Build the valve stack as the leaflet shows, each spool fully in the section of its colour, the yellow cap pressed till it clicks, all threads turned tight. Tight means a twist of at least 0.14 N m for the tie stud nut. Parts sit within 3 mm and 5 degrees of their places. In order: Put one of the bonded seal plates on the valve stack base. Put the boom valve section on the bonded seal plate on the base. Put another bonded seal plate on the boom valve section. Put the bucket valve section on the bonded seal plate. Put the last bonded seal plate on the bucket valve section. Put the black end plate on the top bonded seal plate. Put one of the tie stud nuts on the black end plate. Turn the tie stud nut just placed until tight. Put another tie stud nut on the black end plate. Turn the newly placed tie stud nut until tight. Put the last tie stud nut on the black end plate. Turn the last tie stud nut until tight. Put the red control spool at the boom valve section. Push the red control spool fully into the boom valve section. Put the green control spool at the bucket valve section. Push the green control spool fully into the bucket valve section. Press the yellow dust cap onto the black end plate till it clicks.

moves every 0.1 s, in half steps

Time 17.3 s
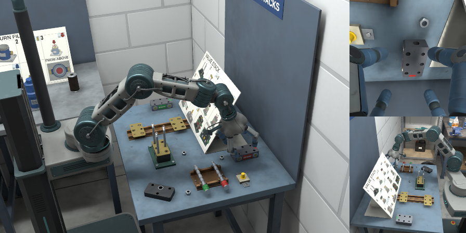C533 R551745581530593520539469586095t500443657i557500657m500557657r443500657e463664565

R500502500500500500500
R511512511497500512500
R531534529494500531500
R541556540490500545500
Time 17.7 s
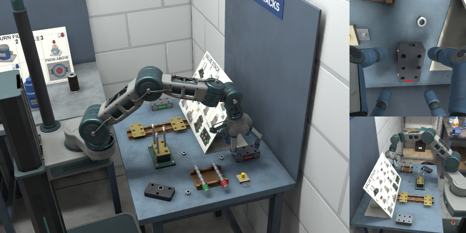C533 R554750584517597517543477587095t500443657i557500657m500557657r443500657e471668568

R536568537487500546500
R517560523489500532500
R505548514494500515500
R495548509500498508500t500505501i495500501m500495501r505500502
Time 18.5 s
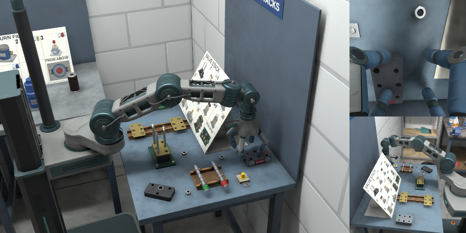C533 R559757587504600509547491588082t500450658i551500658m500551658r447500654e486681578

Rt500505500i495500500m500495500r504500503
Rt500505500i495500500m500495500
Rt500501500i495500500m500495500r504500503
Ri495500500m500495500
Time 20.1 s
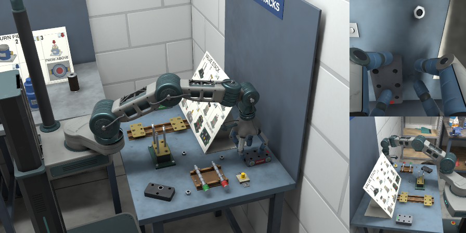C533 R559757588504600508546491588056t500453658i528500658m500527658r445500655e486681578

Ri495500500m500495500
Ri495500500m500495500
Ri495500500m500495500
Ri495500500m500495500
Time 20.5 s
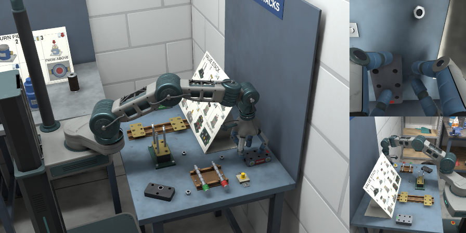C533 R559757588504600508546491588051t500453658i523500658m500522658r445500655e486681578

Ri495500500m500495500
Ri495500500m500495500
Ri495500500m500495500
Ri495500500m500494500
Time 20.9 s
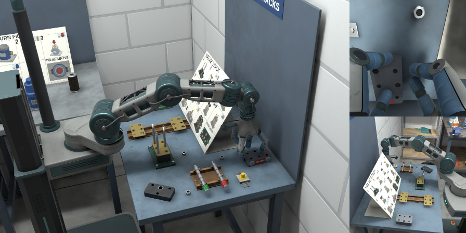C533 R559757588504600508546491588044t500453658i516500658m500516658r445500655e486681578

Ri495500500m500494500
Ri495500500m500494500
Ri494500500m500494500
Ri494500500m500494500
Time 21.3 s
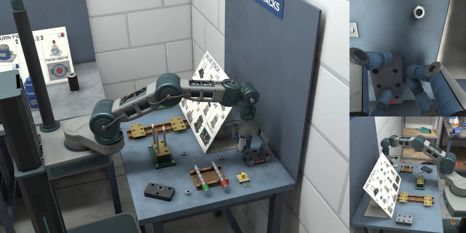C533 R559757588504600509546491588039t500453658i512500659m500510659r446500655e486681578

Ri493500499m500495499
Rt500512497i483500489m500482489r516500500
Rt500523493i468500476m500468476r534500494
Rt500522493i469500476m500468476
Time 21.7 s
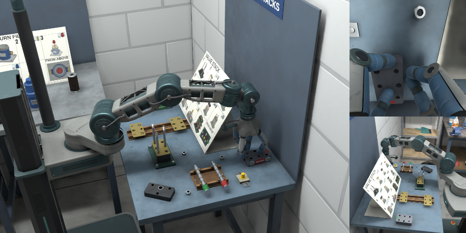C533 R558757587503600508546491588027t500462655i509500658m500508658r458500653e486681578

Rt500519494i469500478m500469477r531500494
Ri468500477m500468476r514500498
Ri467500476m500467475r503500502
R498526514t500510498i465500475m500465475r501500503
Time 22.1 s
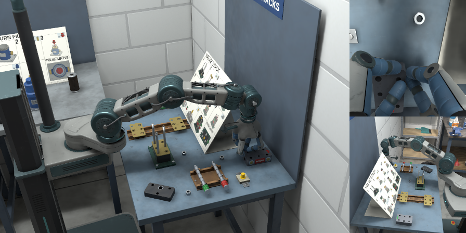C533 R557759587498600510547492588015t500473651i509500658m500507658r484500645e488683578

Rt500506500i467500480m500467479r494500506
R501524511t500503501i470500482m500472482r490500507
R502512509t500498503i474500486m500475486r483500510
R502492507t500495503i478500489m500479489r479500511
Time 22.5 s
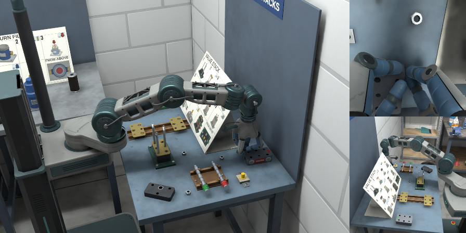C533 R557759588497599511546492588016t500473653i509500660m500508660r484500646e489683578

R501472502503500497500t500494503i484500492m500485492r478500511
R501458496501502490500t500486503i509500498m500510499r474500509e473474486
R500454484497506474500t500477503i532500499m500534500r475500505e443450482
R500458475493510459500t500477502i544500498m500545498r479500502e409422486
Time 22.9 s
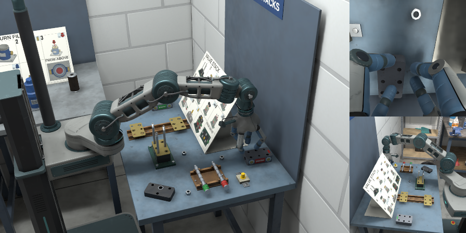C533 R558751587510599509547487587054t500454657i527500660m500527661r454500657e483677576

R497468472491512448500i537500498m500538498r486500501e395420484
R498476470490512444500i522500497e397440483
R499486475492510454500t500499500i508500498m500507498r499500500
R499492487t500498500i504500499m500504499r498500500
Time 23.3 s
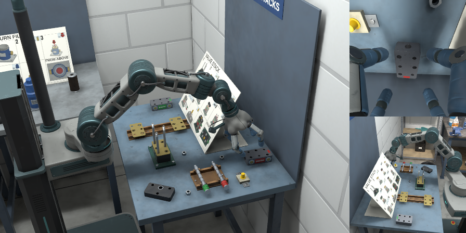C533 R558747582541591502548476585092t500444658i555500658m500555658r445500658e464664573

R500500500498500493500
R501502502
Ri501500500
hold
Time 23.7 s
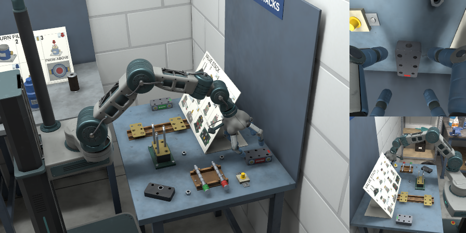C533 R558746581544590501547476585095t500443658i557500657m500557658r443500658e462663573

hold
R531522502503502521500
R555542502504504540500
R561564506502504546500
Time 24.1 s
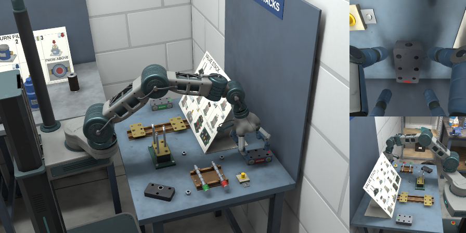C533 R565752582526596502552484584095t500443658i557500657m500557658r443500658e474671575

R541564503502504540500
R518548501502504523500
R509538498500502508500t500505500i495500500m500495500r505500500
R503520497
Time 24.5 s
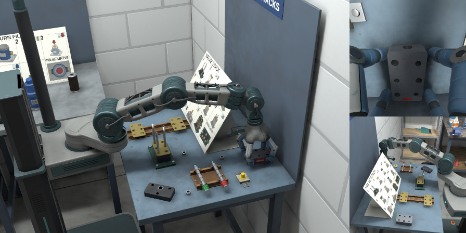C533 R569762582511599503556492583091t500445658i555500657m500555658r445500658e490685580

Rt500505500i495500500m500495500r505500500
Rt500505500i495500500m500495500r505500500
Rt500505500i495500500m500495500r505500500
Rt500501500i499500500m500499500r501500500
Rt500511497i482500496m500482496r518500496
Rt500523493i465500489m500464488r535500488
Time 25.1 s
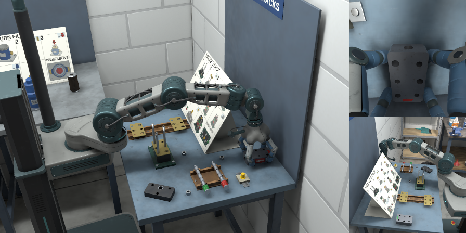C533 R569763582512599502556491583081t500450657i551500657m500550658r450500658e490686580

Rt500531489i453500481m500453480r546500480
Rr545500481
Rm500455481
Rt500528491
hold
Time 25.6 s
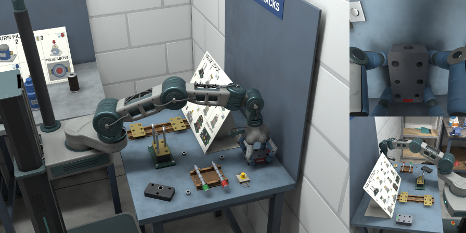C533 R569763582512599503556491583077t500453656i549500657m500548657r452500657e490686580

hold
hold
R499496502
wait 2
R496470501
R486444498
R461426492
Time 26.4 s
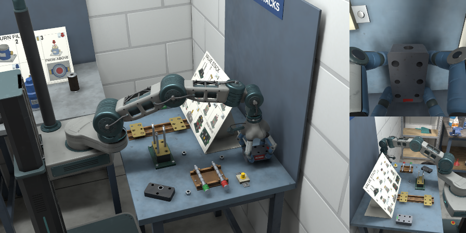C533 R567757582512599502556491583077t500453656i549500657m500548657r452500657e488683580

R431420486
R412424487e419424470
R407432491e414430473
R404444497501506502500
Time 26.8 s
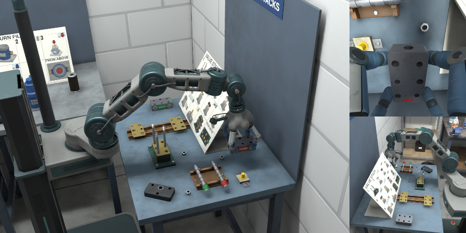C533 R549744580512599502556491582077t500453656i549500657m500548657r452500657e472667575

R403446499501516502500
R401448500501534502500
R400450502501550504500
R400452508501558504500
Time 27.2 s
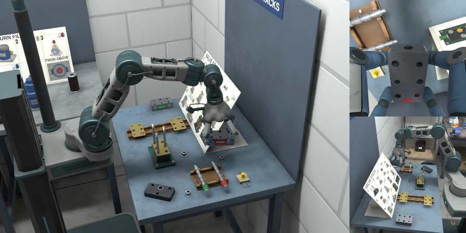C533 R529735580511599500577492564077t500453656i549500657m500548657r452500657e454655573

R401454513501560504500
R401456515501560504500
R401458515501560502500
R400460518499560502500
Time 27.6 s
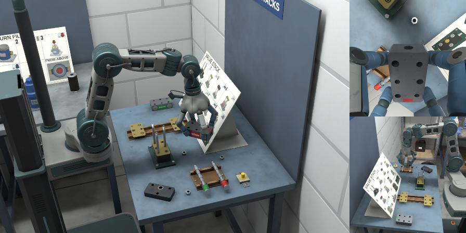C533 R508727583509600496597493525077t500453656i549500657m500548657r452500657e435646572

R399460522499560502500
R400464527499560502500
R400468531499558502500
R402474534498558499500
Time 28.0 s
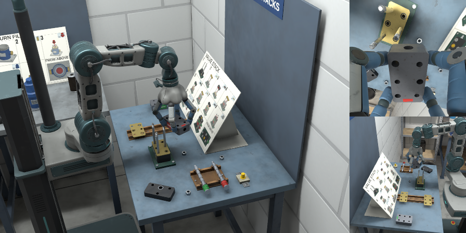C533 R487721588506599491598492483077t500453656i549500657m500548657r452500657e419643569

R405480537498556499500
R423496533498550499500
R445508527498540499500
R471508517500522500500
